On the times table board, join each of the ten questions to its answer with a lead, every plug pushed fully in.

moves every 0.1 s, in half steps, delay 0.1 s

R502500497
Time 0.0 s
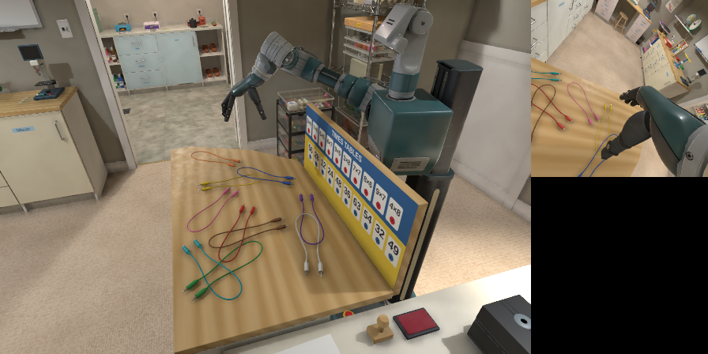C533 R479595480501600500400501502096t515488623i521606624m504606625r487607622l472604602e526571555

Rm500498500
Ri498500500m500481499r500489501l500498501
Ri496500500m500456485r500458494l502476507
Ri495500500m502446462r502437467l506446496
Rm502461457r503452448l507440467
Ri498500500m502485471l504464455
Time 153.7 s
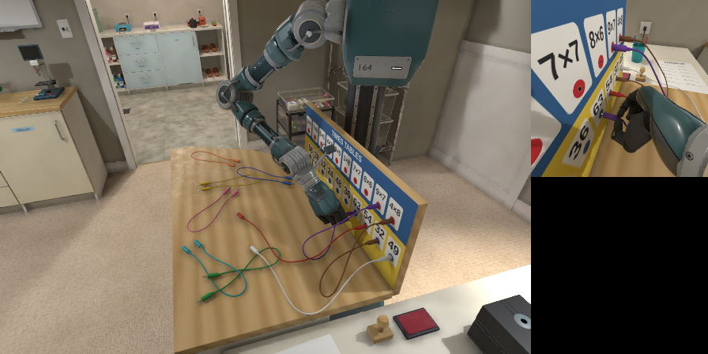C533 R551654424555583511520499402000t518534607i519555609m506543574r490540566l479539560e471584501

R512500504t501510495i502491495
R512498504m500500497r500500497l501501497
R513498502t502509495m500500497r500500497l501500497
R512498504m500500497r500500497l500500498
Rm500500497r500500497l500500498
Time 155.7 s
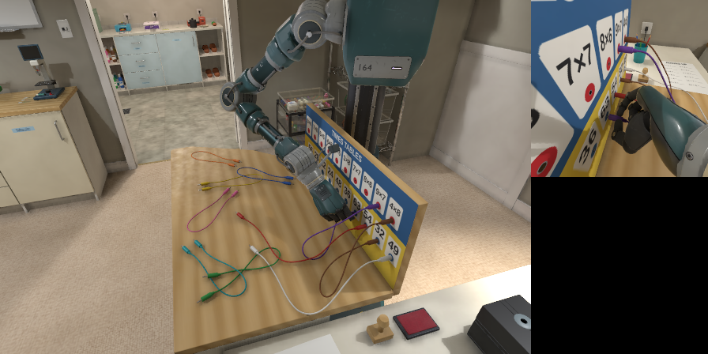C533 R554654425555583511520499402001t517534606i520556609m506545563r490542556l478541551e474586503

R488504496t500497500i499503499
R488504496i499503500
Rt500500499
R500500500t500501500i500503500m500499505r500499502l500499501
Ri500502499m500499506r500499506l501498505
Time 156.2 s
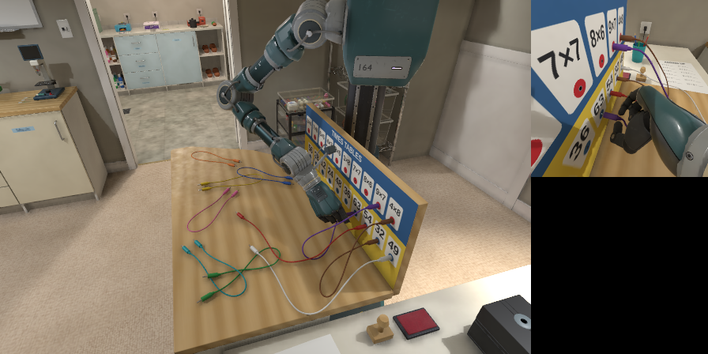C533 R551654424555583511520499402006t517531606i518560609m506545563r490542556l478541551e471584501

Rt500504501i501494499m500499510r500499509l501498508
Rt500505501i500494500
Rt500504500i500495500r500500504
Ri501495500l500500501
Rt501499498i501497498
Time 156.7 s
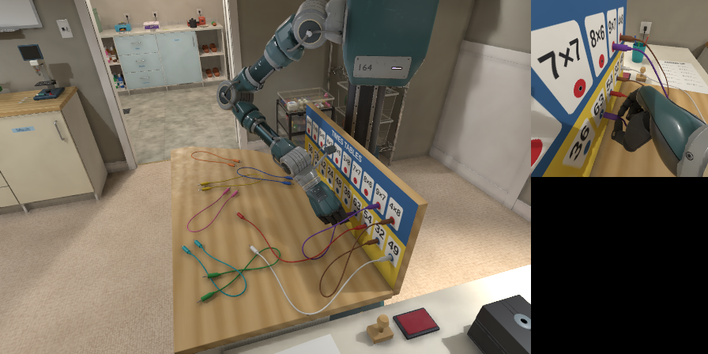C533 R551654424555583511520499402000t517536607i518557609m506543573r490540566l479539559e471584501

Rt501503497i501494496m500501498r500500498l500500498
Rt501508495i502492494m500500497r500500497
Rm500500497r500500497l501500497
Rt501510496i502490495m500500497r500500497
Ri500490494m500500497r500500497l501501498
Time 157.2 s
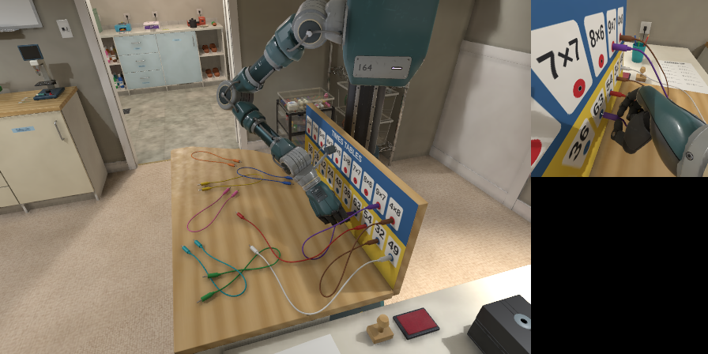C533 R551654424555583511520499402000t518534606i520556608m506543571r490540563l479539557e471584501

Rt501510495m500500497r500500497l500501498
Rm500500497r500500497l500500498
R504500501i502492495m500500497l500500498
R509500502t501506497i501494497m500500497r500501497l500501498
R510500503l500501498
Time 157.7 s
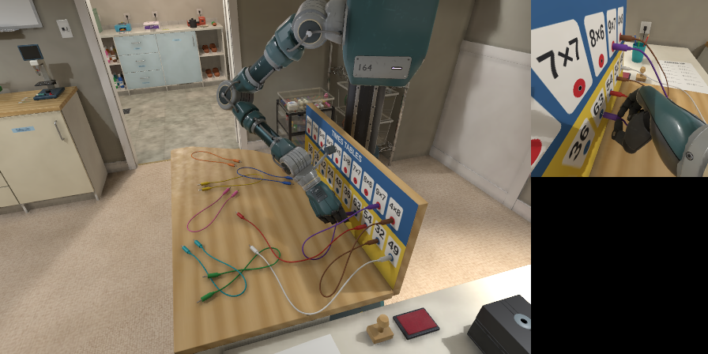C533 R551655424555583511520499402000t517535607i519555608m506544566r490540559l479540554e471584501

R514500505m500501498
R515500504t502507496i502493496r499501499l500501499
Rt502508496i501492496m500501499
Rt503509496i502491495r500501499
Rt503510495i502490494r500501499
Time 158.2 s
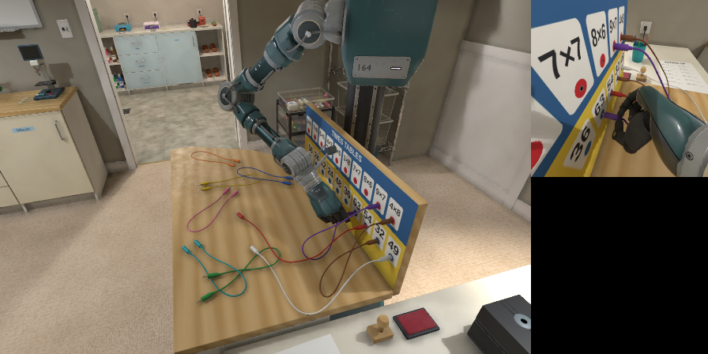C533 R552655424555583511520499402000t516535606i519555608m506545563r490542557l478541551e473585502

hold
hold
hold
R515498506t503512494i500488493
R521496509t503518489i502483488
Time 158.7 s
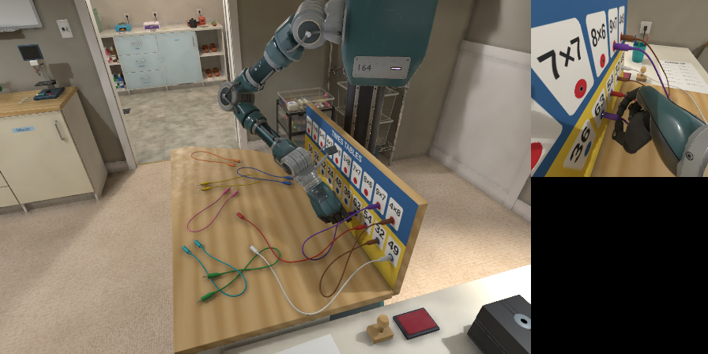C533 R552655424555583511520499402000t516535606i521555608m506545563r490543556l478542551e473585502

R526496509t504519488i502481487
R527496511
R530496510i504482488
R530496510
hold
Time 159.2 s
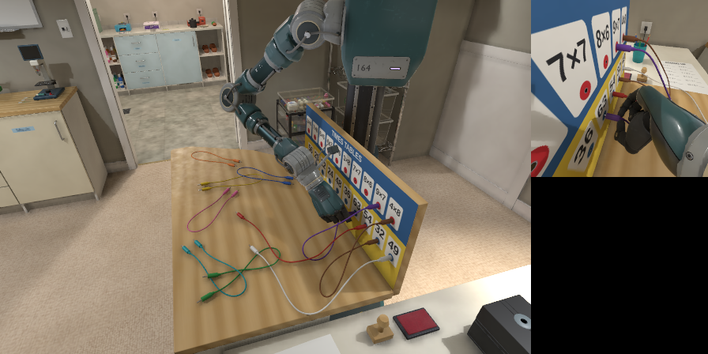C533 R553655424555583510520499402000t512536606i519554607m506545563r490543556l478542551e474587503

hold
R527498511t508519489i504481487
R529500512t509520488i505480486r500501500
R530500513t509520488
R530500513
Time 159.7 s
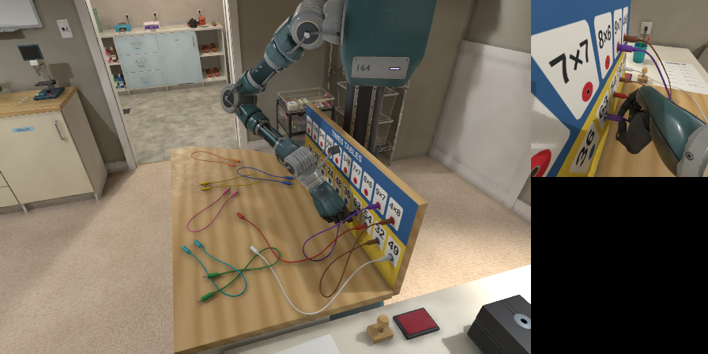C533 R554655424555583510520499402000t510537604i519554607m506545563r490543556l478542551e475587503

R532498514
R532498514
hold
hold
R528498513
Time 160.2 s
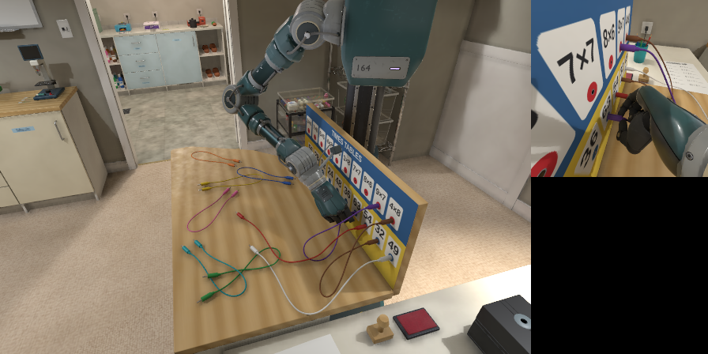C533 R555655425555583510520499402000t510538604i519554607m506545563r490543556l478542551e476588504

hold
R528498516
R529498517
R532498517
hold
R532498517
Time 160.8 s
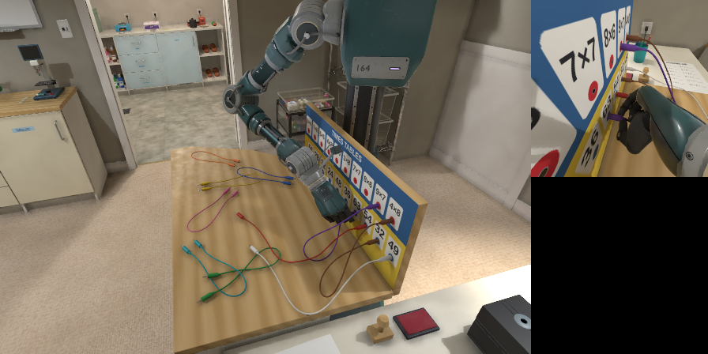C533 R555655425555583510519499402000t510538603i519555607m506545563r490543556l478542551e477588504

hold
hold
R519498512
R508498506t510518490
R500498503t509514494i503485490m500500502r500499502l500499501
R496498502t507505499i501495497m500500504r500499503l501498505
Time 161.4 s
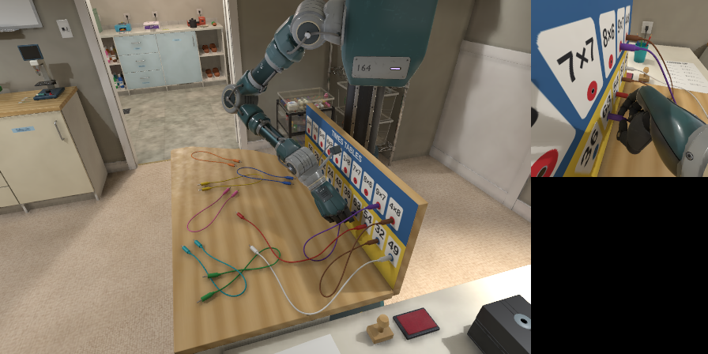C533 R555655425555583511520499402000t510538604i519555608m506545563r490543556l478542551e476588503

R496498502t505499502i499503500m500497508r500498508
Rt505498502i499504500m500499509r500498507l500499506
Rt507498502m500500506
Rt507499501i500501499m500501503r500500502l500500502
Rr500500501l501500501
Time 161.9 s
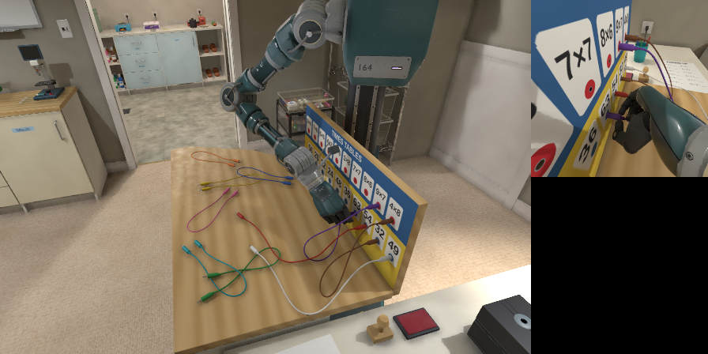C533 R554655425555583511520499402002t517534607i518560608m506543573r490540565l478539559e474586502

Rt503497500i500502499r500500501
Rt501492500i499506500
Rt499492500
Rt497496499
R498498499t497500499
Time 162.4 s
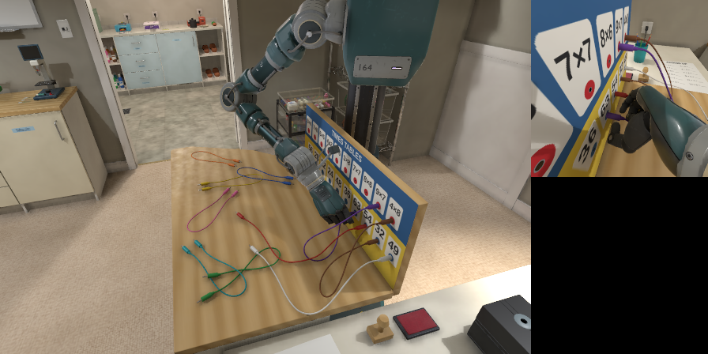C533 R554655425555583511520499402013t520527607i517565608m506543574r490540566l479539559e474586502

R488488496t498501500
R470474493499498502500
R448462488500494503500
R432456486499486504500t500497500i500503500
R421460488496472509500t499492501i499509500e418408443
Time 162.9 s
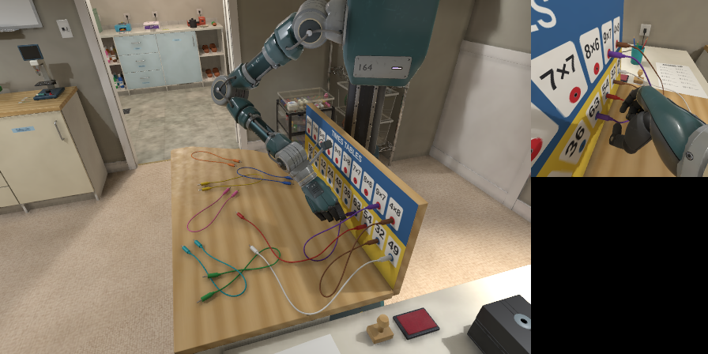C533 R546649423554583512523499403012t517527607i517566608m506543574r490540566l479539559e467580500

R419468491493460512500t498488502i498513502e431408442
R418474493491454516500t497485509i498516510
R415474493489450514500t498486514i499513516
R414474495486448512500t501487514i500508513
R409472494484442511500t503493508i500503506
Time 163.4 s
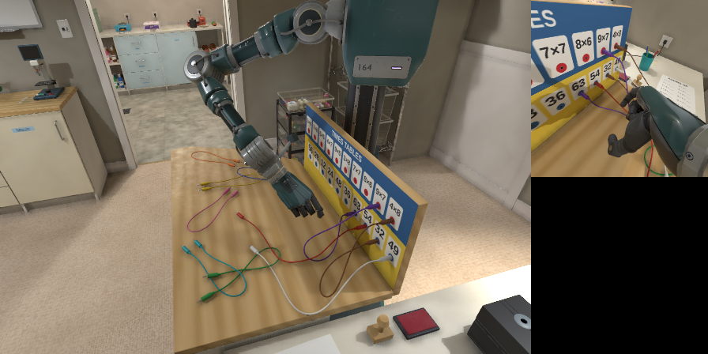C533 R523642421537590522557497418043t515507619i515588622m506543574r490540566l479539559e452560487

R402474493482438511500t501497503i500503502
R399478491481436508500t500499500
R399484494482434504500
R401492495487434500500t499499500
R402502496491432498500
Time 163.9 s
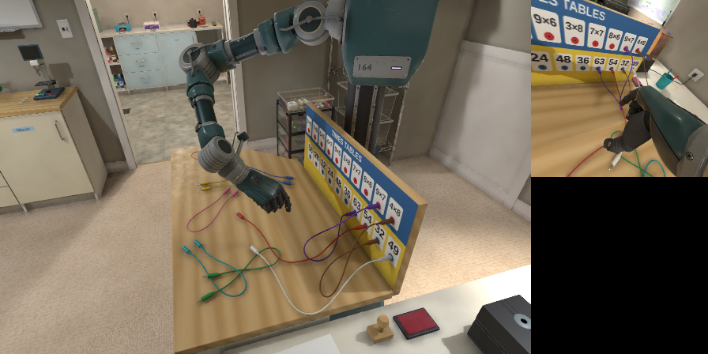C533 R496636419518596522592492461051t516502624i515592626m506543574r490540566l479539559e450555485

R407514497497432498500t499500500
R411524498502430497500
R416536499510430497500e520544407
R420544499514430501500
R423548499516430505500
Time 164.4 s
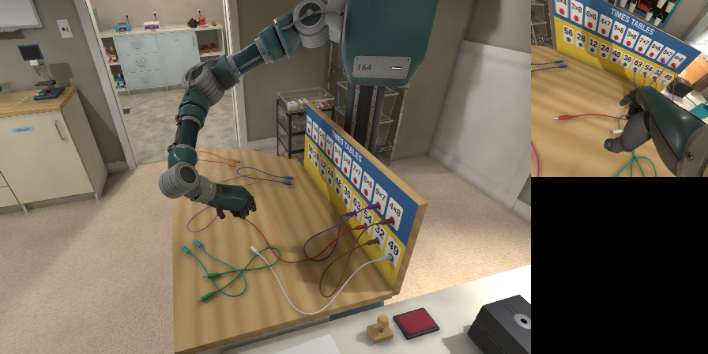C533 R471642418507595530597487520051t515502624i515592626m506543574r490540566l479539559e453565470

R428554503520430507500
R428556503520430510500
R429558501519432512500
R438552503516442512500
R448546503512452511500
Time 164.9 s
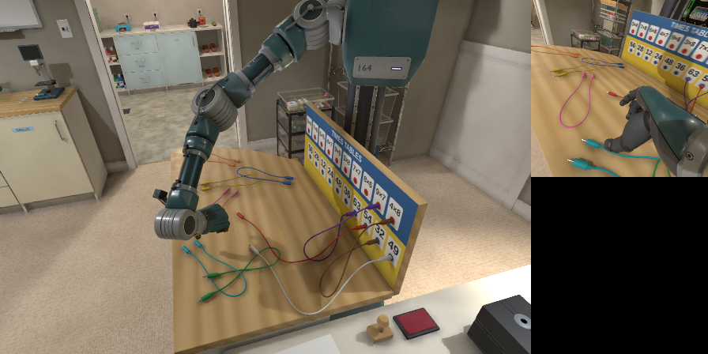C533 R451655419481589541570483569051t515502624i515592626m506543574r490540566l479539559e464574445

R463536502507464510500
R476526502504476508500
R489514502
R497504500500496503500
R502500501500498503500
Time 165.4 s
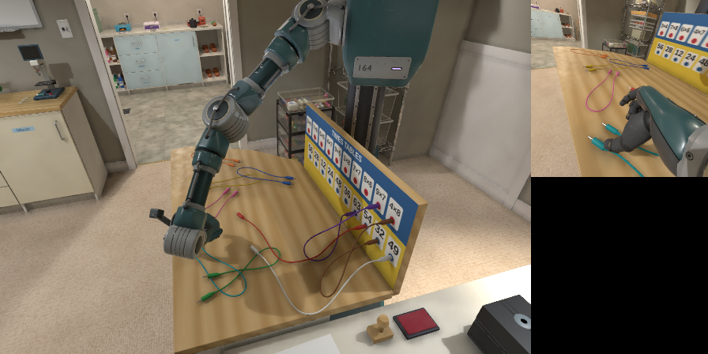C533 R442662419468586540555482582051t515502624i515592626m506543574r490540566l479539559e472578436

hold
R506500505500502500500
R515506514500520500500
R520512523500536500500
R517514521500534500500
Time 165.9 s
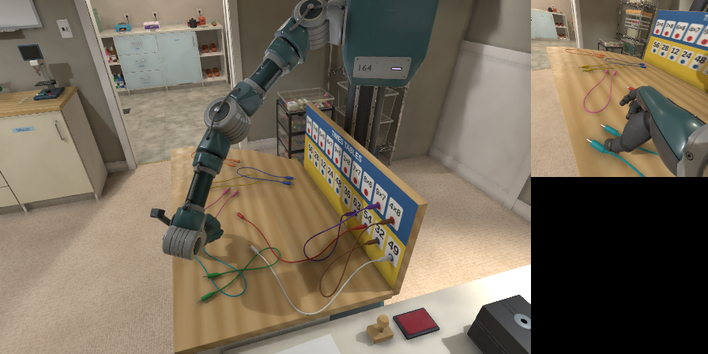C533 R444664421471585543562482577051t515502624i515592626m506543574r490540566l479539559e473578435

R512514514500520500500
R508514506499508502500
R505512504
R505508504
R506504505500500500500
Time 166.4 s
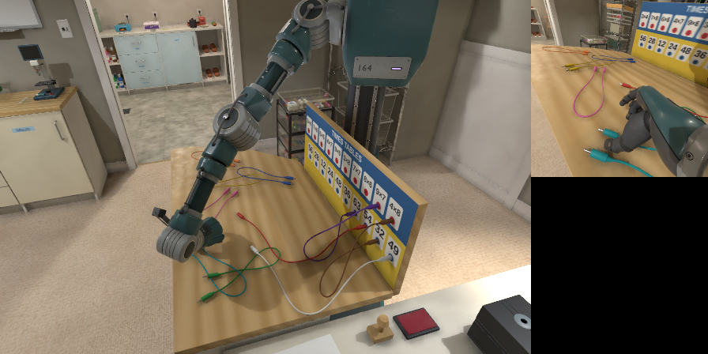C533 R446668423477585546571483568051t515502624i515592626m506543574r490540566l479539559e479581431

R511500508
R515498514t499502499i500499499
R517498521t498507494i500493492
R518498519t499513486i500489484
R516494515t500511484i501489484
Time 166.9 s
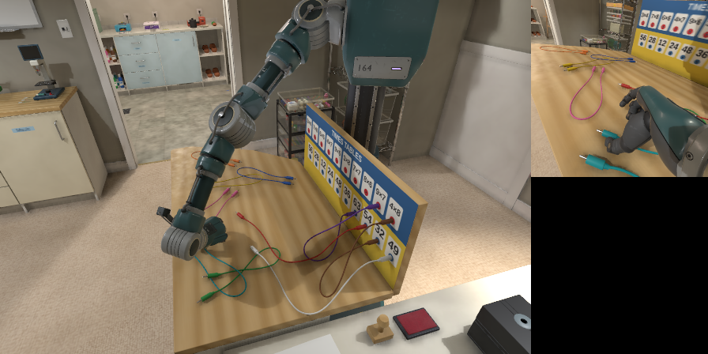C533 R448669425476585546571483568042t515507621i515585621m506543574r490540566l479539559e476582435

R510492507t501510489i501490491
R500492503496500505500t501511495i501490497
R495494496491500508500t501510498i501494499
R491492496489500512500t501507499i501495499
R488492493489502512500t500498499
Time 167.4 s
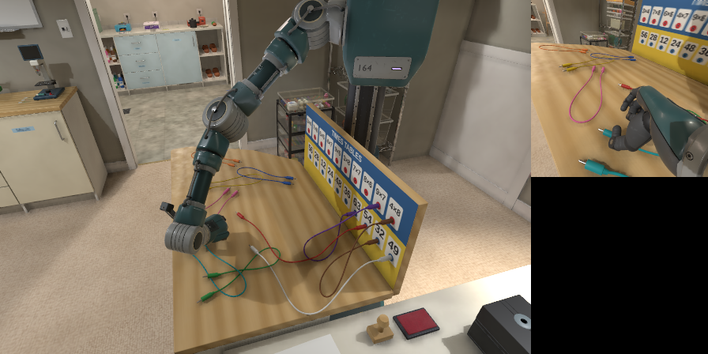C533 R448667425473586543572488569017t517525606i517570607m506543574r490540566l479539559e471580442

R486494492490502510500t500503498i501492497m500500498r500500498l500500499e488484503
R484494491491500508500t500498500i500498500m500500501r499500500l500500501
R489496492492500507500t500502501i500500501m500500501r500500501l500500501
R494496495496500505500t500502500i500498500m500500501r500500501l500500501
Rt501510497i502490496m500500497r500500497l500500497
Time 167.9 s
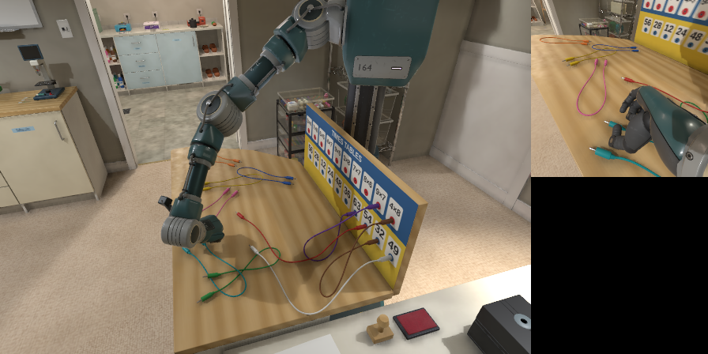C533 R444667423467587537573499568014t517526606i518566607m506543574r490540566l479539560e467577444

Rt500501500i500500501m499500500r500499500l500500499
Ri499505502m500500501r500500501l500500501
R502498501
hold
hold
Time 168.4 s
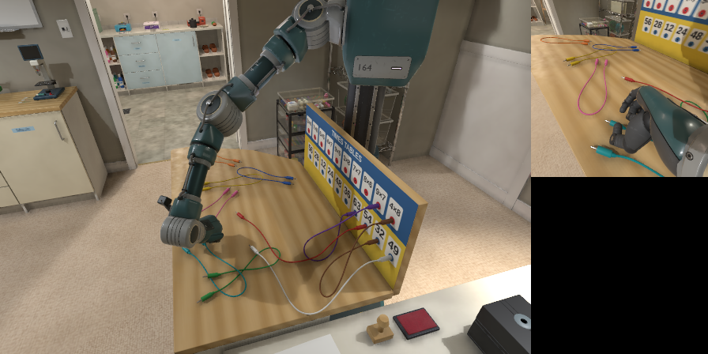C533 R443666422466587537573499569012t517528606i517566607m506543574r490540566l478539560e467577444

hold
hold
R503498502
R505496504
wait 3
R503490502500498500500t500497500i500503500
R503482502502496497500t499491501i499509500
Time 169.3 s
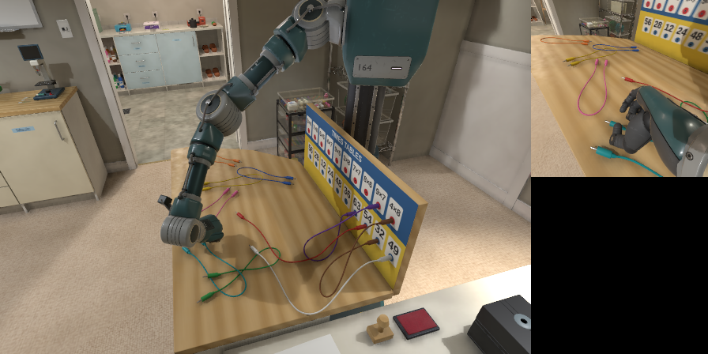C533 R444666423466587537573499569012t517528606i517566607m506543574r490540566l478539560e467577444

R503478502504494495500t498488503i498513503
R504480501504494495500t497485510i498516511
R504482501505494496500t499486515i499515517
R506484502505494496500t501487513i500508512
R506486502506492495500t502492507i500504505
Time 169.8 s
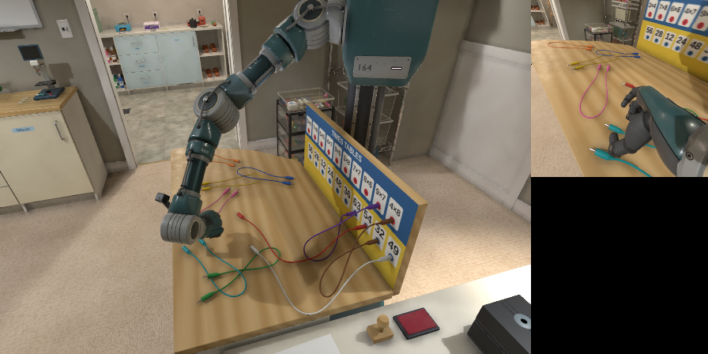C533 R444662423467587538569495572041t515510617i515588620m506543574r490540566l478539560e465575445

R506488502508490493500
R506492502508490493500t500499501
R506494502509490494500
R506496502506492495500t499500500
R504500501505494496500t499500500
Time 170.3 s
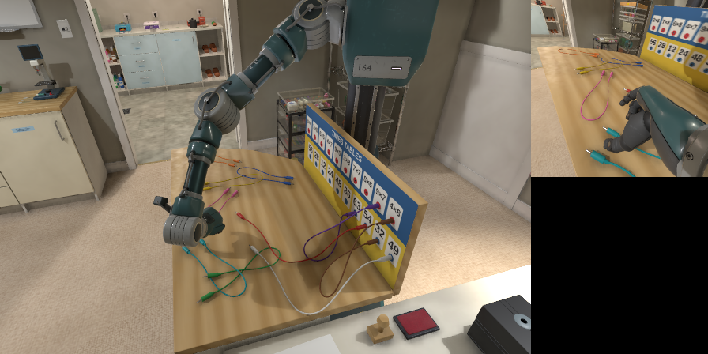C533 R445659423469586541563486577051t516502624i515592625m506543574r490540566l478539560e466575443

R503506502
R503510502
R503510502
R503510502500498500500
hold
